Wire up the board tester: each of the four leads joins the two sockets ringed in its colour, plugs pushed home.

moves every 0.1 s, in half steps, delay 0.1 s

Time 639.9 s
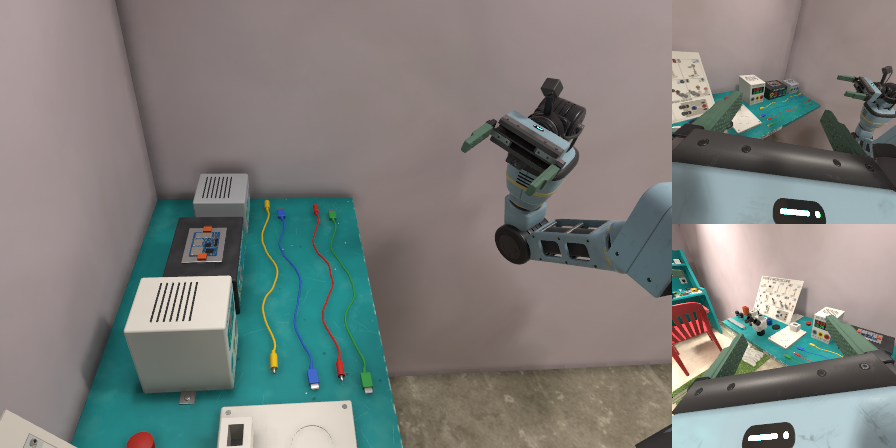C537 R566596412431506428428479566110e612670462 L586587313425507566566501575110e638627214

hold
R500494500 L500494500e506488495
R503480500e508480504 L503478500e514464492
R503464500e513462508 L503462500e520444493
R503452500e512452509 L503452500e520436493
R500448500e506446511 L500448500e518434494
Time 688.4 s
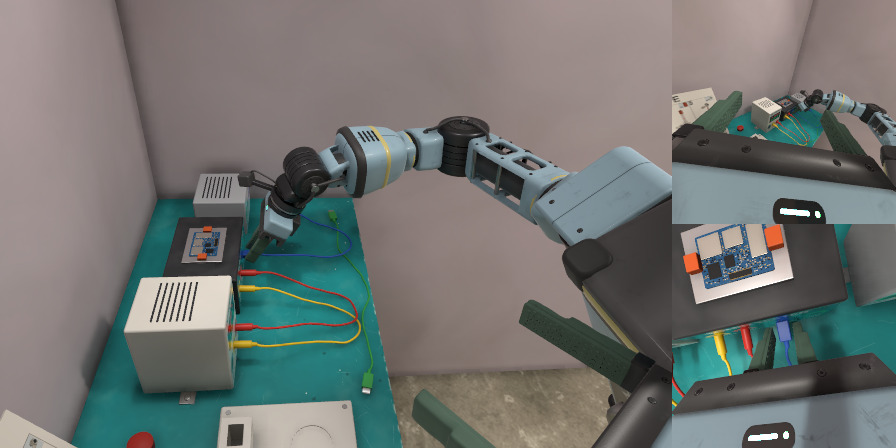C537 R464663435449586497493500600026e565613459 L527569303435507575576501566110e573603194

R540458558501514502500
R541480599501522504500
R537498624501528504500
R533508629501532504500e546468511
R532512628501532504500
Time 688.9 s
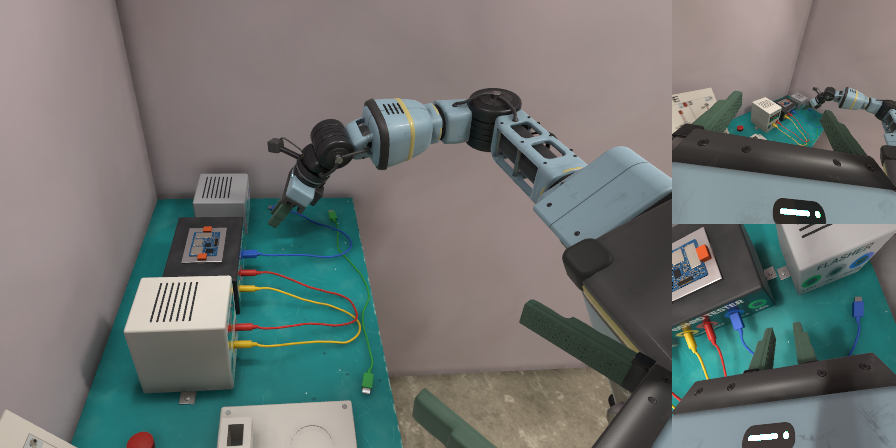C537 R474656457447584507512499599026e578601463 L527569303435507575576501565110e573603194

R531510623502530506500
R526508600501524504500
R519506570502518503500
R509504536501510502500
hold
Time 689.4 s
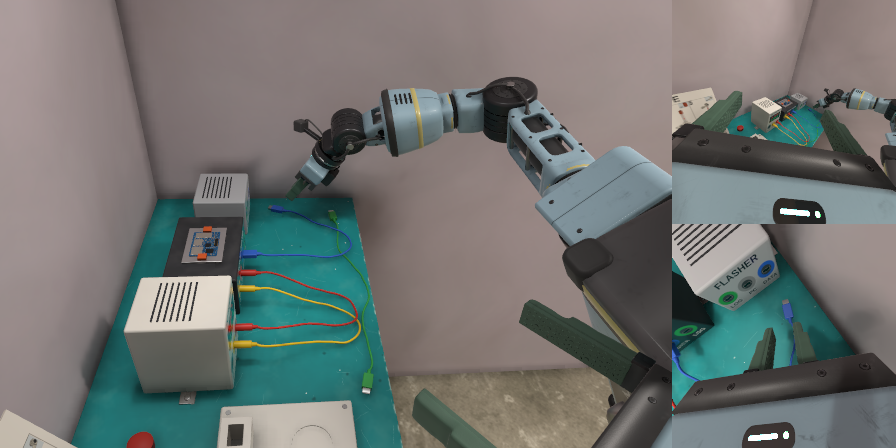C537 R482659484446582519534500594026e585596464 L527569303435507575576501566110e573603194

R501500502
hold
R498502501
R488518507500492500500
R477534512500486500500
R470546513500490500500
R467548512500494500500
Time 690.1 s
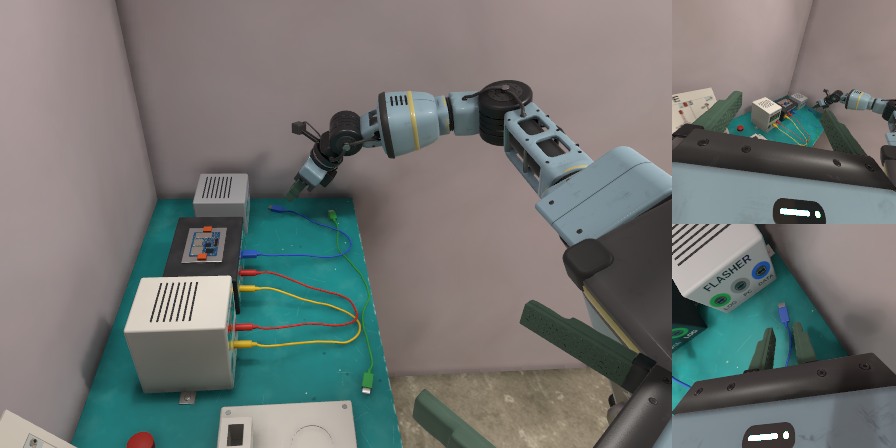C537 R479662486445582517529500596026e582598464 L527569303435507575576501566110e573603194

R470542507
R478534507
R484526505
R490518503500500500474
R494510502
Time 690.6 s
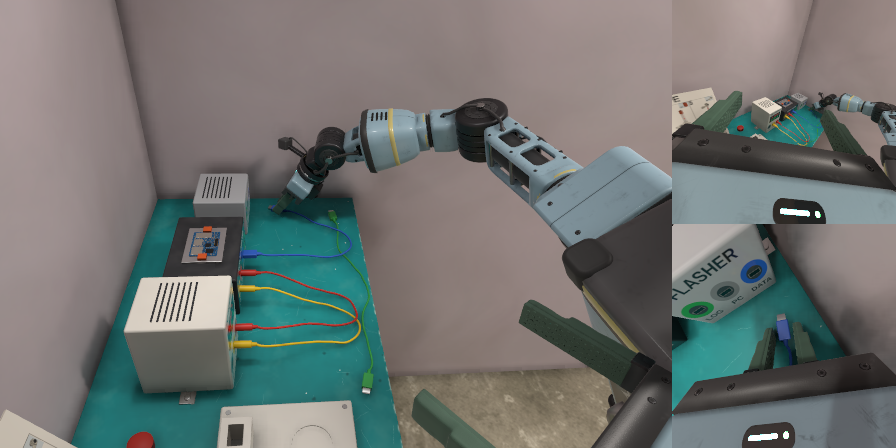C537 R472673488445582515527500596026e574607462 L527569303435507575576501566110e573603194

hold
hold
hold
hold
R504484499
R512460496
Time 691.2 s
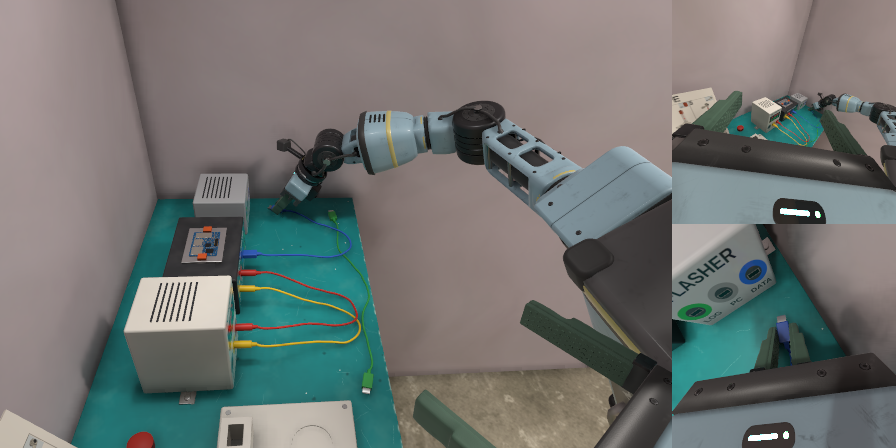C537 R472673488445582515526500596016e573607462 L527569303435507575576501566110e573603194

R516432495500490500500
R515424497501478502500
R501450502501466502500
R485488503501460502500
R480520503500470500500
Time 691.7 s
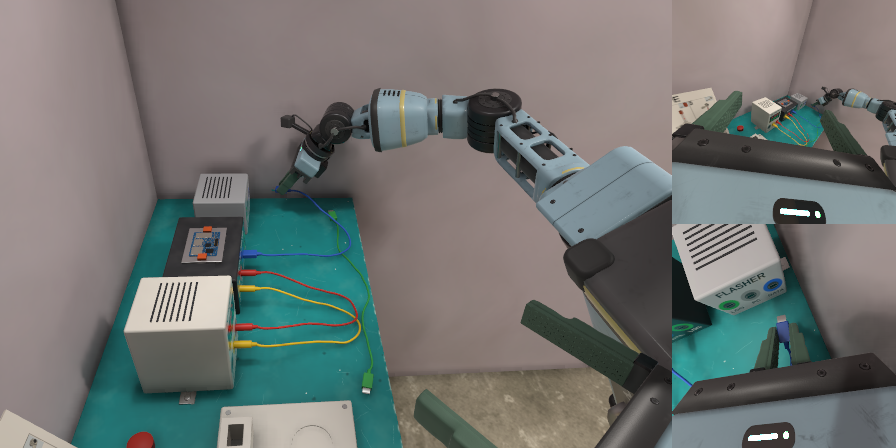C537 R474659488443582505508499600016e578601464 L527569303435507575576501566110e573603194

R481530501500486500500
R490522500
R498508501501498502500
hold
hold
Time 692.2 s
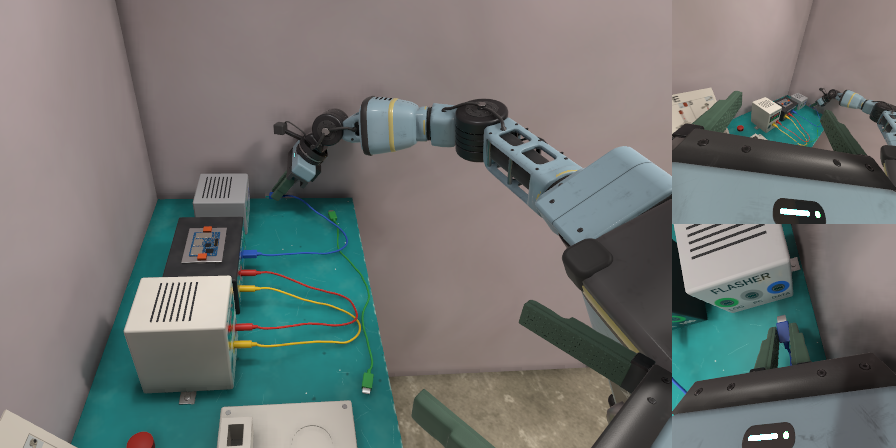C537 R471664488442581499497499600016e573606462 L527569303435507575576501566110e573603194

R478500501
R458498504
R454500502
R464500502
R470500500
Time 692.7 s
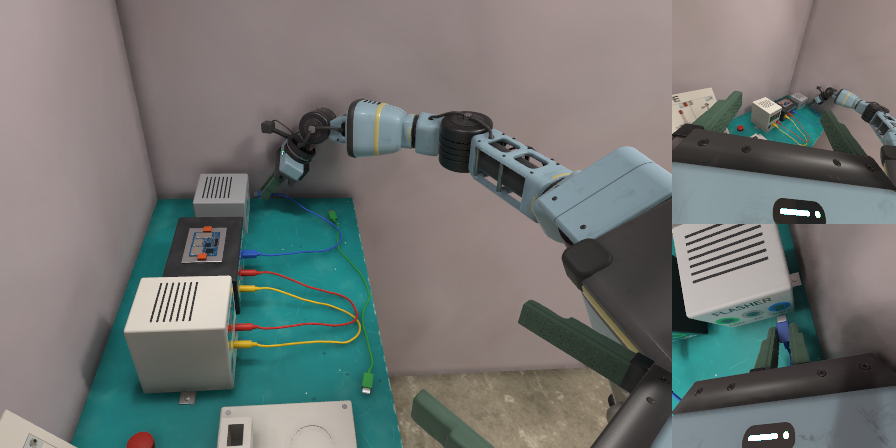C537 R463663489442581499497499600016e566611460 L527569303435507575575501566110e573603194

R474498499
R476500501
R474500499
R478500501
hold
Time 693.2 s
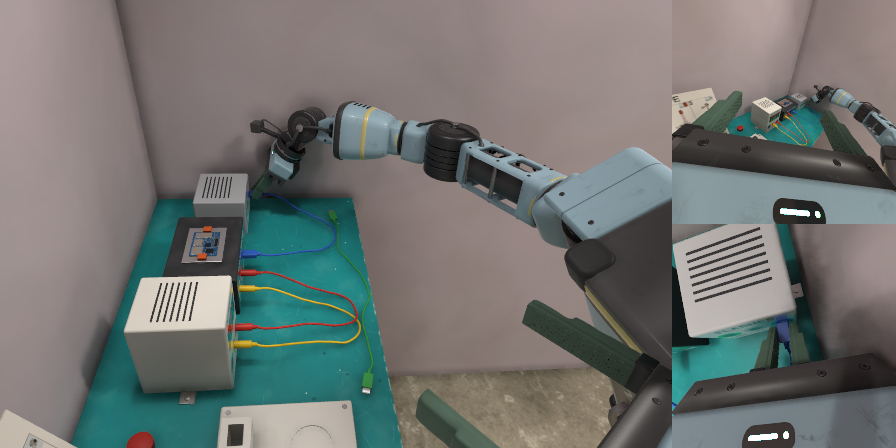C537 R459663488443582500497499600016e559615456 L528569303435507575576501565110e573603194

hold
R494500502
R503500500
R503500500
hold
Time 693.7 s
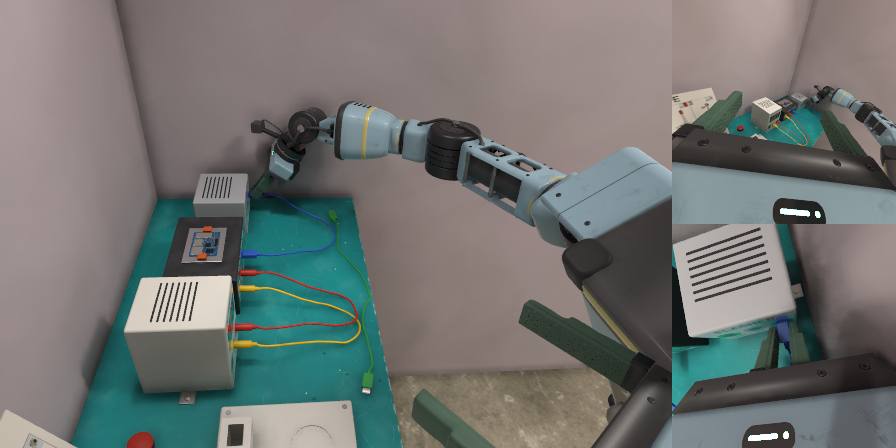C537 R459663488442582499497498600016e560614456 L527569303435507575575501566110e573603194

R502500499
hold
hold
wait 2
R503500500499500498510
hold
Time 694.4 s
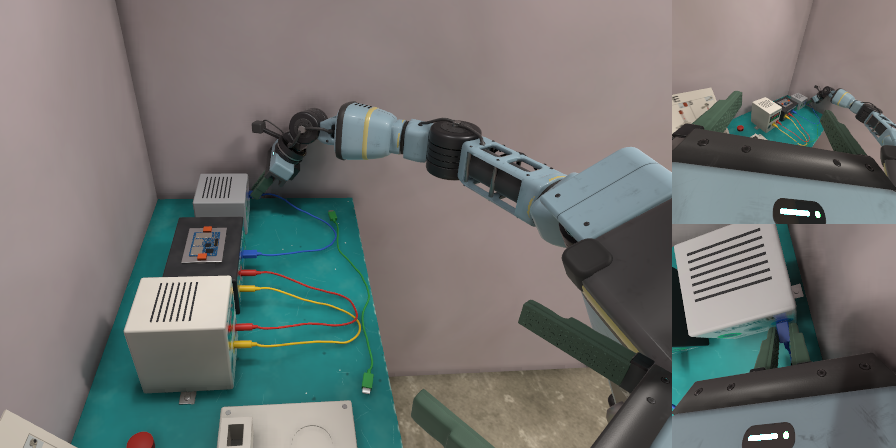C537 R459663488442581499497499600016e561614457 L527569303435507575576501566110e573603194

hold
hold
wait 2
R510474497
R524446495500502500500
R542430489500516500500
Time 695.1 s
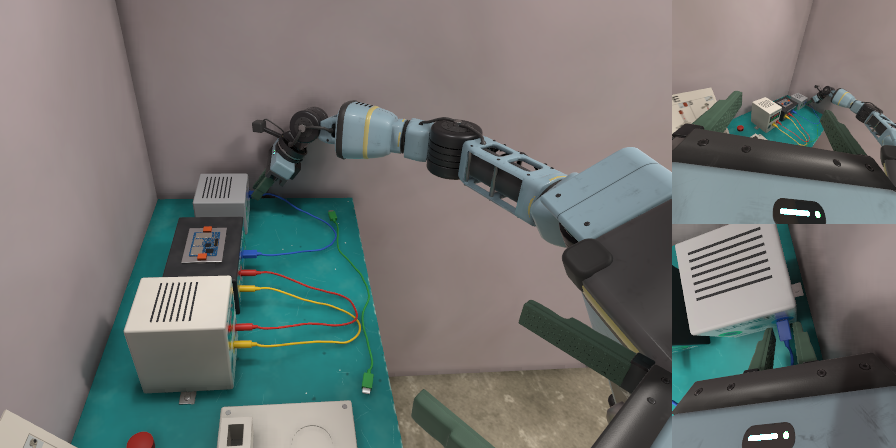C537 R460661488442582499497499600026e562613457 L527570303435507575576501566110e573603194

R554430482500530500500
R557456480499542498500
R553486478499552498500e556468516
R551502478499558498500
R553500478497558500500
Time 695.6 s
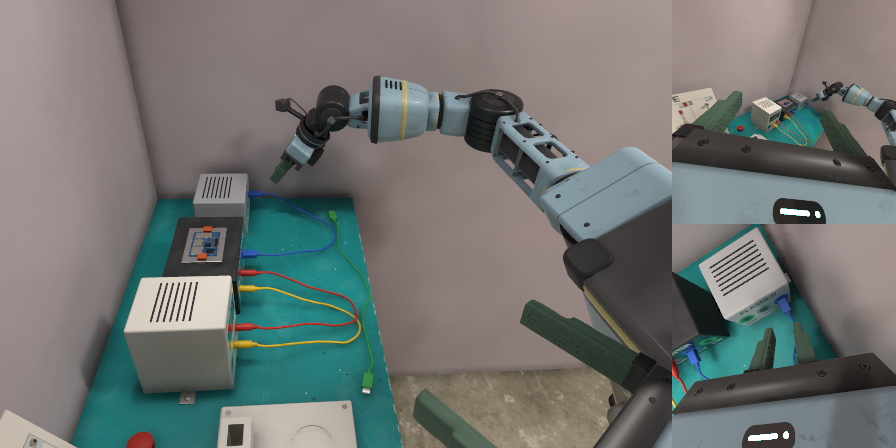C537 R472648484444582514523499597026e579601464 L527569303435507575576501565110e573603194

R556500478496558498500
R556500478499560498500
R555502477499560498500
R557500476499560498500
R557498476499560498500
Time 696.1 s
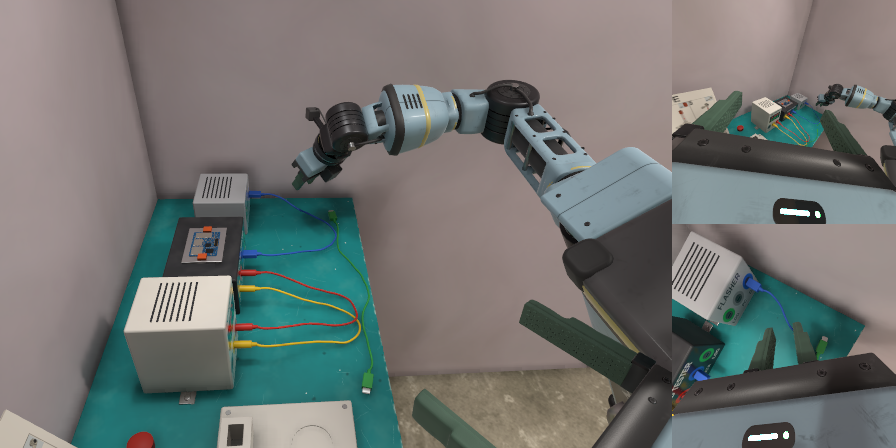C537 R489648477462582542574500567026e585597465 L527569303435507575576501566110e573603194

R558502474499560498500
R556516478498558497500
R554532485498554497500
R536544495499538498500
R516550505499518498500
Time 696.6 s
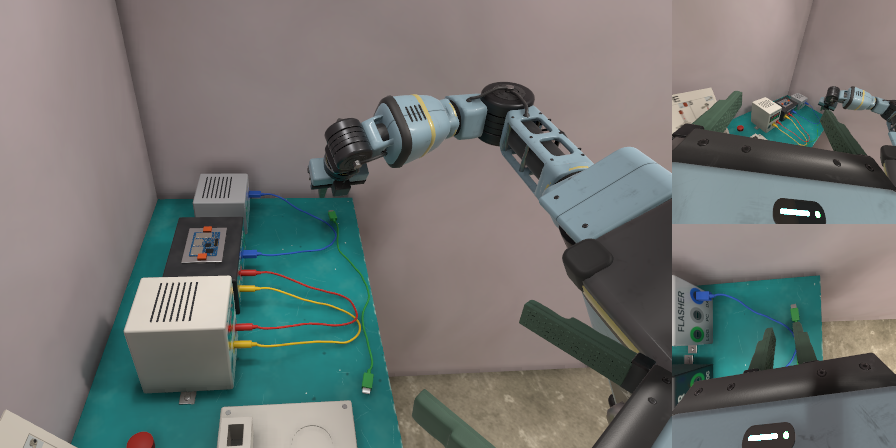C537 R504651472489583555598500519026e582598464 L527569303435507575576501566110e573603194

R505534506
hold
R500500500
R500500500
R500502503
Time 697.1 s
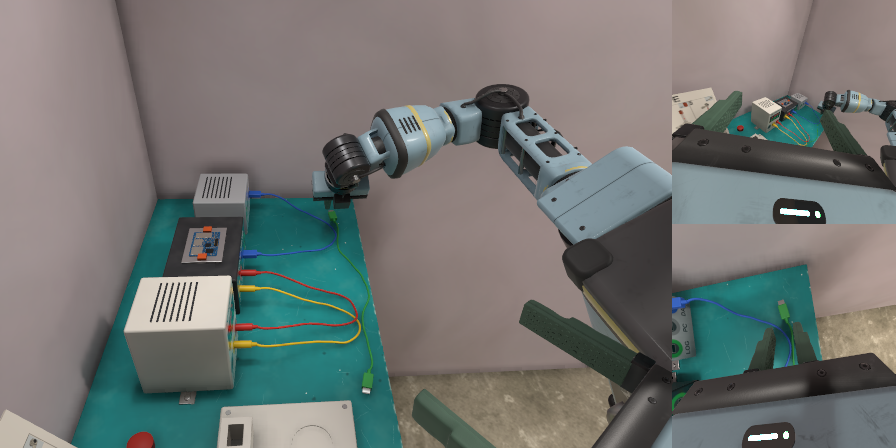C537 R506658472494583555599500511026e581599464 L527569303435507575576501566110e573603194

R500514513500492500500
R503530525500484500500
R501542532501484502500
R497548532
R494546529498496501500
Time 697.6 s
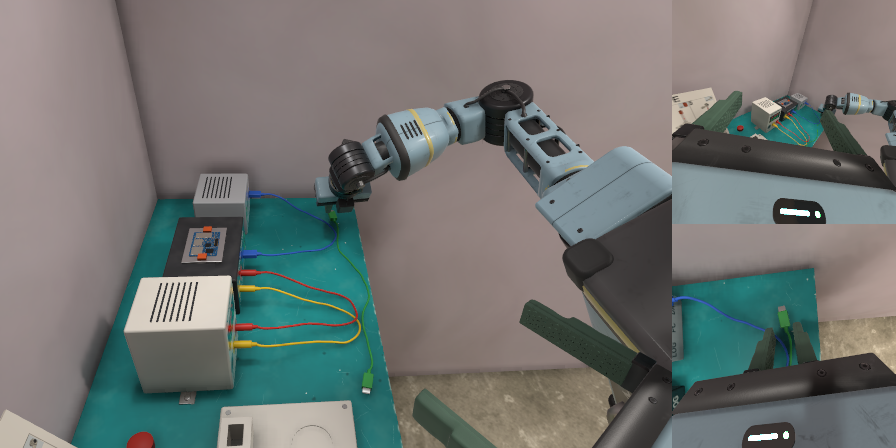C537 R506665478489583555598500520026e583598464 L527569303435507575576501566110e573603194

R495536524
R496526518500500500500
R497520512500500500474
R499512506
hold
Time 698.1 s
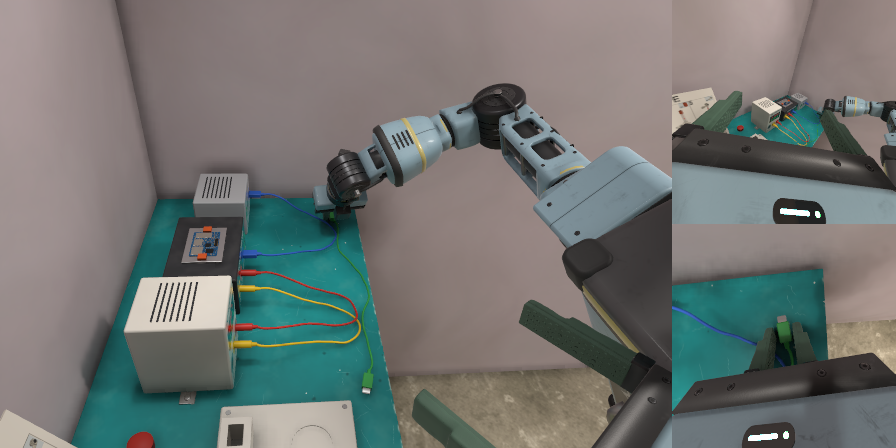C537 R505673483488583554598500521025e582599464 L527569303435507575576501566110e573603194

hold
hold
hold
R499476496
R500446490e517492503
R501416484e522490503
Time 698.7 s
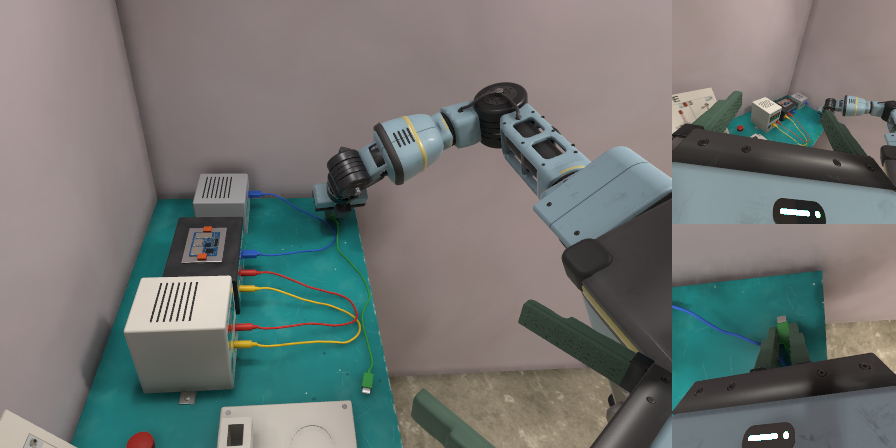C537 R505670483488583554598500521016e582599464 L527569303435507575576501566110e573603194

R499398481500494500500
R485406479500478500500
R469432481500460500500
R458466486500450500500
R454492489498446501500
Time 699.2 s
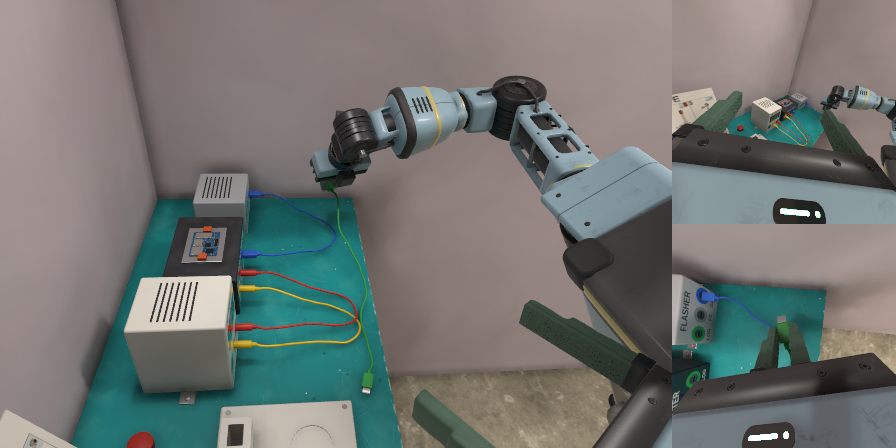C537 R501648478477583550591500542016e588595465 L527569303435507575576501566110e573603194

R453502490498444501500
R453502490501444502500
R456504488501444502500
R456504488498444501500
R456504488498442501500
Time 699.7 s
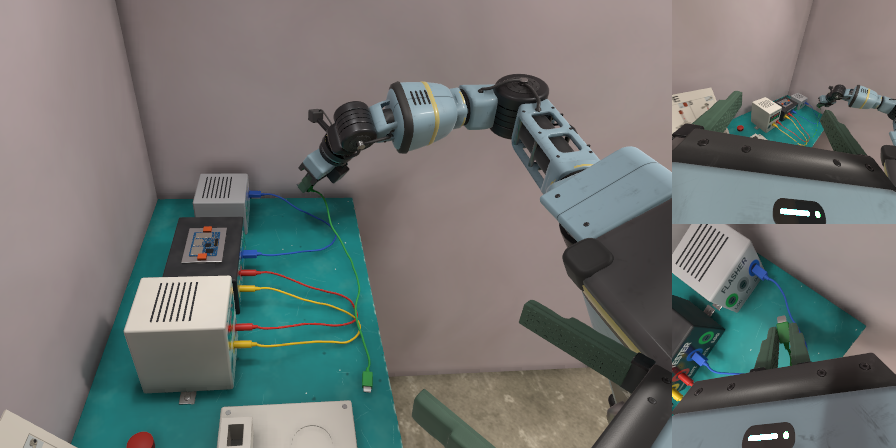C537 R488648475455583532558500582016e589594465 L527569303435507575576501566110e573603194

R456504488500442503500
R458504486501444502500
R459508485500446500500
R460534487500450500500
R463560490501458502500
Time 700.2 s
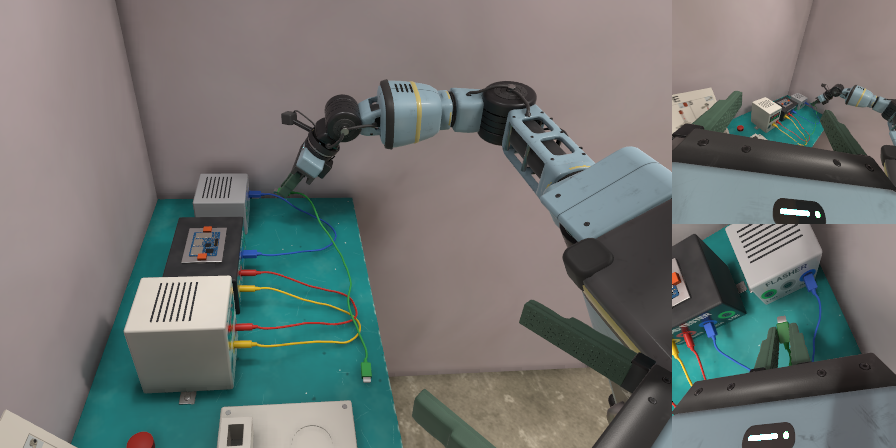C537 R476650471445583505509501600016e584598464 L527569303435507575576501566110e573603194

R475566493501476502500
R488552497500492500500
R496530498500498500500
R500510500
hold
